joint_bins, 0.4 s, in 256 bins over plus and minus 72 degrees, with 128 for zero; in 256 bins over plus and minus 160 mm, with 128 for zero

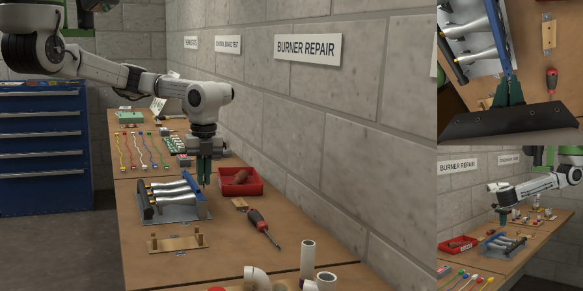R joints -56 75 97 110 -74 -89 37, 727 -13 112, 0 0 -100, 100 -4 0, 8. Torso joints 474. Base. Camera 476 -1125 481, 25 94 -23, 97 -25 1

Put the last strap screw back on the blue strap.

128 127 129 129 129 128 127 0 128 128 128 128
